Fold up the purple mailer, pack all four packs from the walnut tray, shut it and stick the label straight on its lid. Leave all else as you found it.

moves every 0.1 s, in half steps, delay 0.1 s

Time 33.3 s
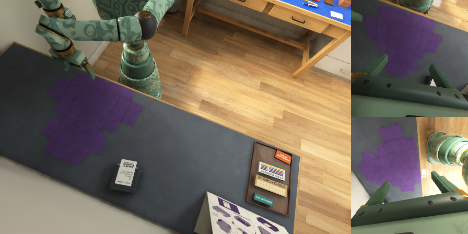C567 R393668404500600493531507595110e336610451 L413668363500600500595500469110e481620386

hold
hold
hold
R501500503 L500500500
R501506503e500506500 L500506500e501512498
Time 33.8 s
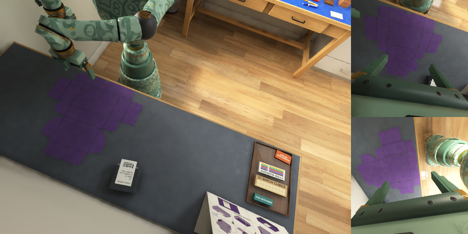C567 R393667405498600495531505595110e336609451 L413668363500600500595500469110e481620386

R500516500e499514497 L500516500e501518496
R500526500e498522495 L500526500e503522492
R500532500e498528495 L500532500e503526492
R499542502e496536492 L502542501e503534491
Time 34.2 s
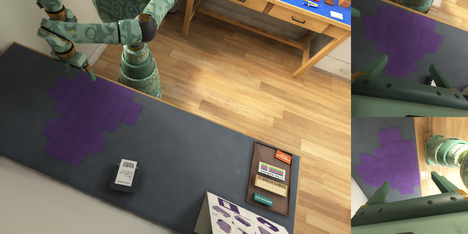C567 R393670405498600495531505595110e336611450 L413671363500600500595500469110e481623386

R500544500e496536492 L500544500502500501500e503534491
R500546500e495538492 L500546500e504538489
R500544500e495542492 L500546500e505540487
R500544500e495544490 L500544500e505540487
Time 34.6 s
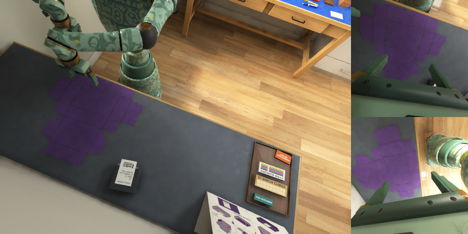C567 R393680405498600495531505595110e335619449 L413681363500600501595500468110e482631383

R499540502e495540490 L502540501e505538487
R499542502502500501500e495538490 L502542501e503538486
R501546503e495542490 L501546503e503540486
R502540501e495538490 L500540500e502536488
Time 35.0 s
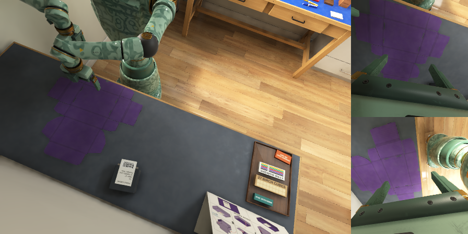C567 R392689405498600495531505595110e334628447 L413690363500600501595500468110e483639381

R500530500e494530494 L500530500e502530488
R499536502e493534491 L499534502e502532488
R499538502e493536491 L499538502e500534487
R500534500e495532492 L501534498e502530488
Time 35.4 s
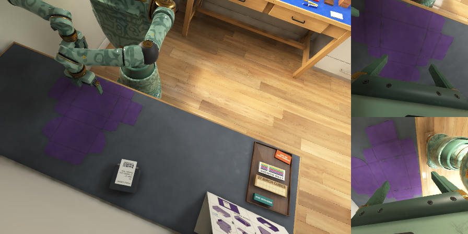C567 R393697405498600496531505595110e333636444 L413698363500600501595500469110e483646378

R502530501e495530492 L502530501e502528488
R502534501e495532490 L501534503e502530488
R500534500501500498500e493532491 L500534500e500530487
R499536502e493534491 L500536500e501532485
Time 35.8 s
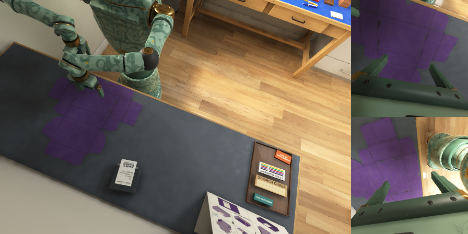C567 R393704405498600496531505595110e332642442 L413704362500600501595500469110e484653375

R499538502e493536489 L500538500e502536484
R502542501e495540485 L501542503e502538484
R500540500e495538485 L501540503e502536484
R499540502e495540485 L501540503e502536484
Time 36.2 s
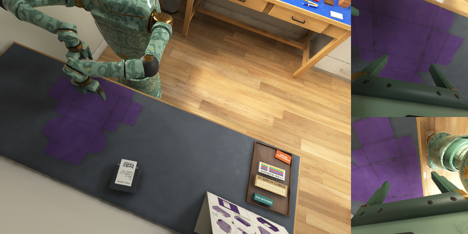C567 R393713405499600496532504595110e330650440 L413714362500600501595500469110e484660372

R499542502e493540485 L502542501e500536483
R501546503e495540483 L500544500e500536483
R499544502e495540483 L499542502e500538483
R499540502e495538483 L499538502e500536483
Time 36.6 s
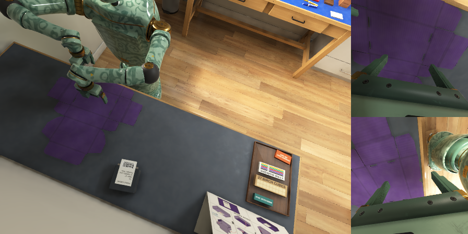C567 R393722405499600496532504595110e329658437 L413723362500600501595500469110e485668369

R499540502e495538483 L501540503e500534483
R501542503e496538482 L502542501e500534483
R501542503e496538482 L502542501e500534483
R501540503e495536483 L501540503e500532483
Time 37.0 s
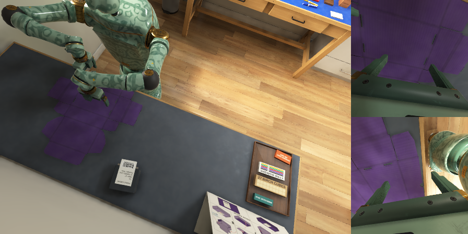C567 R393731405499600496532504595110e327666434 L413732362500600500595500469110e485675365

R499536502499500502500e495532483 L501536503e500528483
R499528502e497526486 L501526503e499524485
R501520503 L501518503e499514491
R501510503 L501508503498500499500e499502497
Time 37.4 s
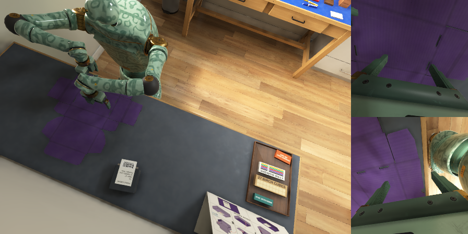C567 R393739405498600495532505595110e327673431 L413740363500600501595500469110e485681362

Le499494502
R501502504
hold
hold
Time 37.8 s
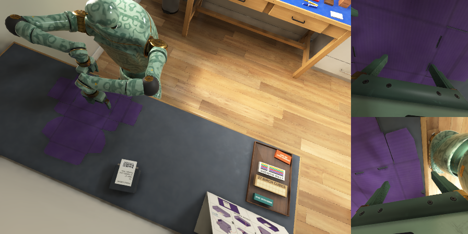C567 R393740405498600495532505595110e326674430 L413740363500600500595500469110e485681362

hold
R501522503498500499500 L500522500
R502542501 L501542498
R502546501 L503546499501500498500
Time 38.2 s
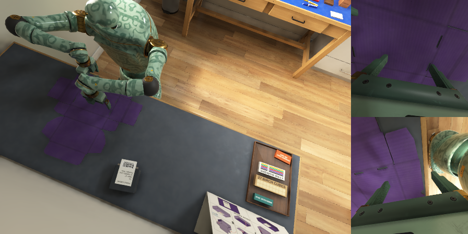C567 R393740405498600495532505595110e326675430 L413741363500600500595500469110e485682361

R502532501 L502534501499500497500
R501516503 L501520503
hold
hold
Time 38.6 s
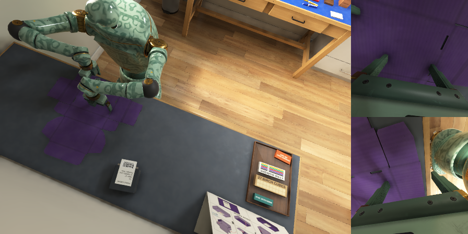C567 R393748406498600494532507595110e326679427 L413747363500600499595499469109e485685361

hold
R496496499
R495490496
R492492487 L499520502
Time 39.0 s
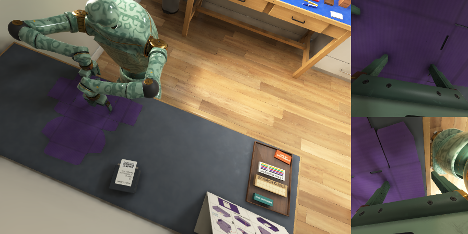C567 R393748406498600493532507595110e326679428 L413747363500600499595500469109e485685360

R490498475
R488500464
R485498454 L499520504
R483492453
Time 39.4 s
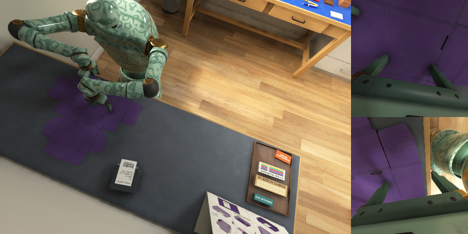C567 R393748406499600496532504595110e326680428 L413747363500600498595499469109e484685361

R498504493503500499500 L498506493501500498500 B500500500
hold
L498506493500500500500
hold
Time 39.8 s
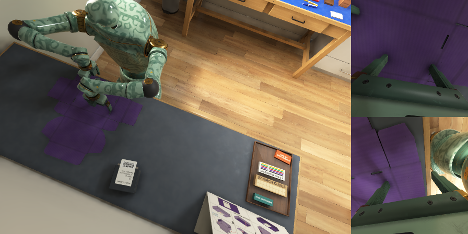C567 R393748406499600496532504595110e326680428 L413747362500600499595500469110e485685361

hold
R497492497500498500500
R497484501497498501500 L499508496
R493482489 L499510496
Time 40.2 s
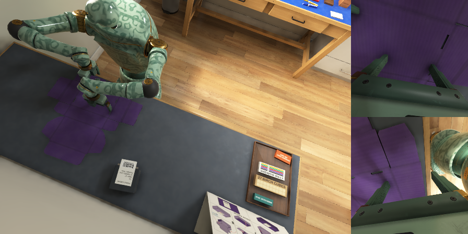C567 R392747406499600495532505595110e326679428 L413747362500600499595500469110e485685361

R491492478
R494510476 L499514497
R497522484
R498518493
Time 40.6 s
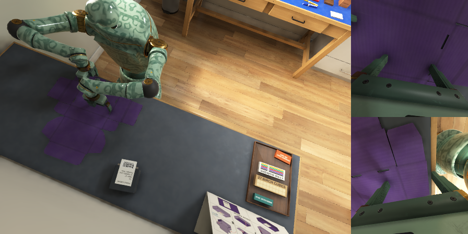C567 R391747402498600495531505595110e325679429 L413747362500600499595500469110e484685361

hold
hold
R495506485 L498518499499502497500
R492502476 L497522501499502496500
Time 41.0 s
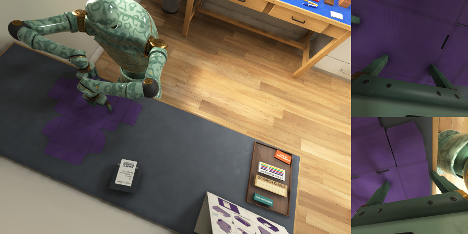C567 R391747402499600497531503595110e325680428 L413747362500600499595500469110e484685361

R492496476
R495492485
R499492496
R502496505
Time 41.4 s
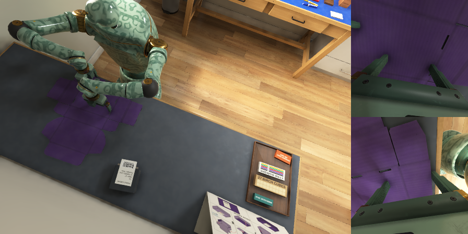C567 R390746400499600497531503595110e325680428 L412747362500600499595499469109e484685361

R502504505
R501510503
R497508490
R494504481
